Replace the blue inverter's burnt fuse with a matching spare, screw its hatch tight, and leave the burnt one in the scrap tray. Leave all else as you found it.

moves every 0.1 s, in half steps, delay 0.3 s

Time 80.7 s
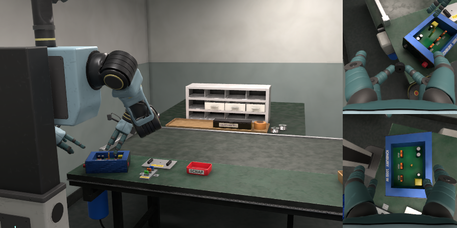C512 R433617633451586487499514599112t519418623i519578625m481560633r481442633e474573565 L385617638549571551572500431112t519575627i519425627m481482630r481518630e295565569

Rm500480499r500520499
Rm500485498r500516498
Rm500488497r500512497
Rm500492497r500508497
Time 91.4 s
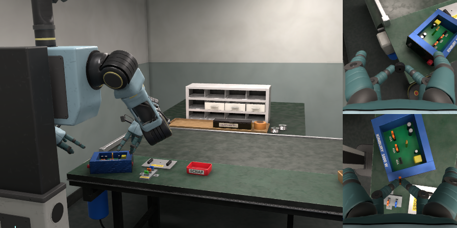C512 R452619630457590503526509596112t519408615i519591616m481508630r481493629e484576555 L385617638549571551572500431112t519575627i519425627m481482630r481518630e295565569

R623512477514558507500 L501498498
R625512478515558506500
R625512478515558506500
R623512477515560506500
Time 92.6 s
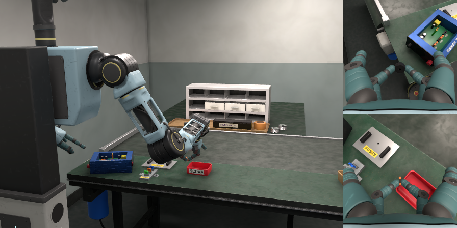C512 R514625622481577561595500530112t519408615i519592616m481508630r481493629e493581519 L385617638549571551572500431112t519575627i519425627m481482630r481518630e295565569

hold
hold
hold
hold
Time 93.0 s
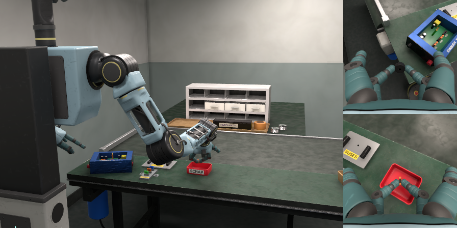C512 R525626620491574566599501513112t519408615i519592616m481508630r481493629e492582518 L385617638549571551572500431112t519575627i519425627m481482630r481518630e295565569

R498510499
R501522498
R503534499
R504538500
R503532499
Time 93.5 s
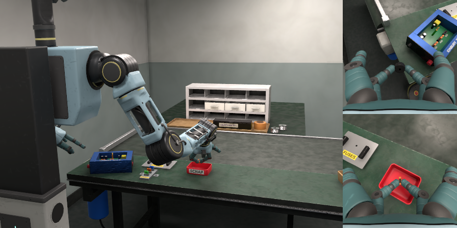C512 R525627620492574566599500513112t519408615i519592616m481508630r481493629e492582518 L385617638549571551572500431112t519575627i519425627m481482630r481518630e295565569

R501522498
hold
R498504499
hold
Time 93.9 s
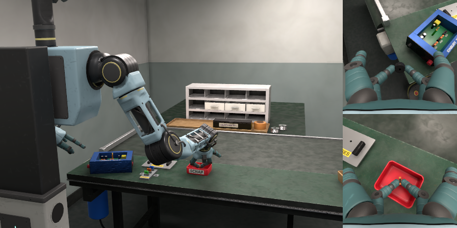C512 R526633621491574566599500513112t519408615i519592616m481508630r481493629e491582519 L385617638549571551572500431112t519575627i519425627m481482630r481518630e295565569

R498502499
hold
hold
Rt500509507i500491507m500508499r500491499
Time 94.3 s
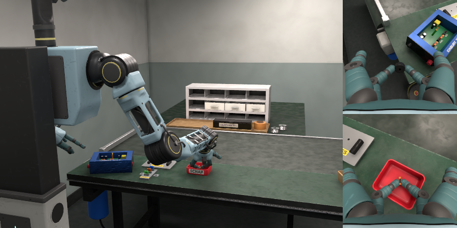C512 R526634621492574566599500513112t519408615i519592616m481508630r481493629e491583520 L385617638549571551572500431112t519575627i519425627m481482630r481518630e295565569

Rt500520513i500483512r500492498
Rt500519512m500508498
R500502500t500523510i500482510m500508500r500490500
R499498497t500535510i500481509m500507501r500488502
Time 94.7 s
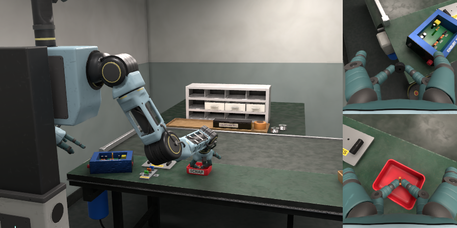C512 R526634621492574566599500513112t519410617i519590617m481509629r481492629e491583520 L385617638549571551572500431112t519575627i519425627m481482630r481518630e295565569

Rt500536507i500481508m500507503r500488503
Rt500536502i500480506r500493503
Rt500526497i500480505m500502503r500501503
Rt500519495i500480504m500500503r500507502
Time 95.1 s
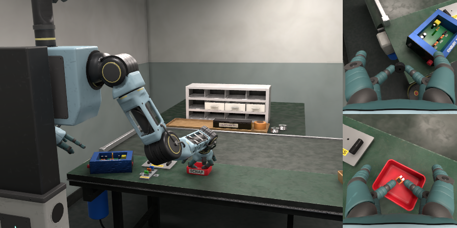C512 R526634621492574566599500513112t519440633i519570630m481517628r481482628e491583520 L385617638549571551572500431112t519575627i519425627m481482630r481518630e295565569

Rt500519493i500480502m500497500r500509501
Rt500520491r500512499
R500504500t500502500i500490500m500497498r500501498
Ri500493499r500498498
